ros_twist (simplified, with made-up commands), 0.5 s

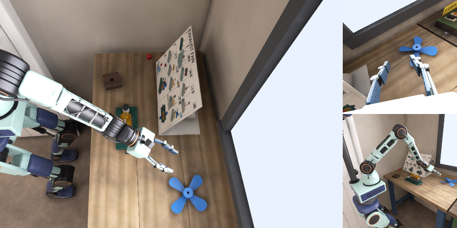R 674 -250 108, 72 -29 -63, -37 -93 0, 66. Base. Camera 568 -545 1058, 12 46 -88, 99 -11 8

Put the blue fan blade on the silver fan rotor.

twist: {linear: {x: 0.061, y: -0.175, z: -0.033}, angular: {x: -0.02, y: -0.05, z: -0.04}}
gripper: {position: 0.066}
cmd_vel: {linear: {x: 0.000, y: 0.000}, angular: {z: 0.000}}
